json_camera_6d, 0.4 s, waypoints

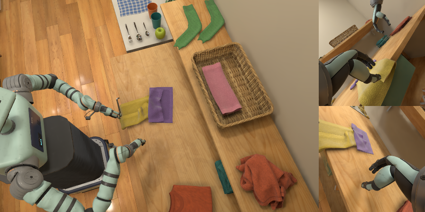R -118 220 1237, 6 35 93, 75 -63 20, 39, tips 13 13 105, 18 65 105, 3 65 105. L -256 67 1380, 60 44 67, -76 3 65, 28, tips 13 -19 105, 18 -60 105, 3 -59 105. Base. Camera 2130, -4 -38 -93
{"right": {"position": [-0.118, 0.220, 1.237], "rotation": [-0.661, -0.688, 0.300, 0.748, -0.634, 0.195], "gripper": 0.039, "thumb": [0.013, 0.013, 0.105], "index": [0.018, 0.065, 0.105], "middle": [0.003, 0.065, 0.105]}, "left": {"position": [-0.256, 0.067, 1.380], "rotation": [-0.269, 0.897, -0.351, -0.757, 0.029, 0.653], "gripper": 0.028, "thumb": [0.013, -0.019, 0.105], "index": [0.018, -0.060, 0.105], "middle": [0.003, -0.059, 0.105]}, "base": [0.000, 0.000, 0.000]}

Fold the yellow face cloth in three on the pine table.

{"right": {"position": [-0.114, 0.233, 1.231], "rotation": [-0.661, -0.688, 0.299, 0.748, -0.634, 0.195], "gripper": 0.039, "thumb": [0.013, 0.014, 0.104], "index": [0.018, 0.065, 0.105], "middle": [0.003, 0.065, 0.105]}, "left": {"position": [-0.264, 0.076, 1.403], "rotation": [-0.426, 0.843, -0.329, -0.576, 0.027, 0.817], "gripper": 0.027, "thumb": [0.013, -0.019, 0.105], "index": [0.017, -0.059, 0.105], "middle": [0.003, -0.059, 0.105]}, "base": [0.000, 0.000, 0.000]}
